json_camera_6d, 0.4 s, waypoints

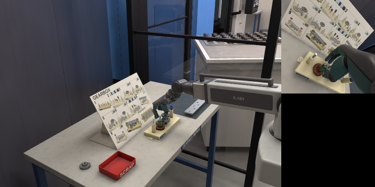R 106 129 1432, 3 92 39, -77 -23 59, 28, tips 15 26 122, 23 69 123, 6 69 123, -9 31 78, -18 32 70. Base. Camera 778, -3 -92 -39
{"arm": {"position": [0.106, 0.129, 1.432], "rotation": [-0.635, 0.320, -0.703, -0.772, -0.227, 0.594], "gripper": 0.028, "thumb": [0.015, 0.026, 0.122], "index": [0.023, 0.069, 0.123], "middle": [0.006, 0.069, 0.123], "ring": [-0.009, 0.031, 0.078], "little": [-0.018, 0.032, 0.070]}, "base": [0.000, 0.000, 0.000]}

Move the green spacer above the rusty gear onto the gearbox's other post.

{"arm": {"position": [0.107, 0.151, 1.443], "rotation": [-0.635, 0.319, -0.703, -0.772, -0.227, 0.594], "gripper": 0.028, "thumb": [0.015, 0.026, 0.122], "index": [0.023, 0.069, 0.123], "middle": [0.006, 0.069, 0.123], "ring": [-0.009, 0.031, 0.077], "little": [-0.018, 0.032, 0.070]}, "base": [0.000, 0.000, 0.000]}
